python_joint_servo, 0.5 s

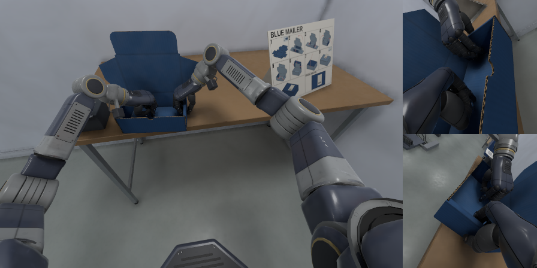R joints 12 86 -68 44 102 -82 -59, 608 -19 829, 1 0 -100, 3 100 0, 4, tips 14 38 124, 19 57 125, 4 56 123, -12 56 122, -28 56 108. L joints 32 67 -54 71 78 -71 -42, 627 119 816, 21 -10 -97, -44 88 -18, 0, tips 21 -44 81, 17 -47 124, 6 -44 74, -10 -40 66, -22 -38 60. Torso joints 380. Base. Head -8 48. Camera 112 -11 1240, 66 -10 -74, -14 -99 0
right.servo_j([0.214, 1.493, -1.186, 0.769, 1.782, -1.423, -1.021])
right.gripper.move(0.004)
right.move_thumb(0.014, 0.038, 0.124)
right.move_index(0.019, 0.057, 0.125)
right.move_middle(0.004, 0.056, 0.123)
right.move_ring(-0.012, 0.056, 0.122)
right.move_little(-0.028, 0.056, 0.108)
left.servo_j([0.563, 1.178, -0.943, 1.232, 1.366, -1.236, -0.725])
left.gripper.move(0.000)
left.move_thumb(0.021, -0.044, 0.081)
left.move_index(0.017, -0.047, 0.124)
left.move_middle(0.006, -0.044, 0.074)
left.move_ring(-0.010, -0.040, 0.066)
left.move_little(-0.022, -0.038, 0.060)
torso.move(0.380)
base.move(0.000, 0.000, 0.000)
head.move(-0.144, 0.832)

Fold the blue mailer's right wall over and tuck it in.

right.servo_j([0.163, 1.507, -1.169, 0.657, 1.802, -1.476, -1.132])
right.gripper.move(0.000)
right.move_thumb(0.012, 0.062, 0.114)
right.move_index(0.020, 0.040, 0.118)
right.move_middle(0.004, 0.048, 0.118)
right.move_ring(-0.012, 0.052, 0.119)
left.servo_j([0.590, 1.149, -0.970, 1.310, 1.280, -1.206, -0.601])
left.move_thumb(0.021, -0.044, 0.080)
left.move_index(0.017, -0.052, 0.126)
head.move(-0.142, 0.832)
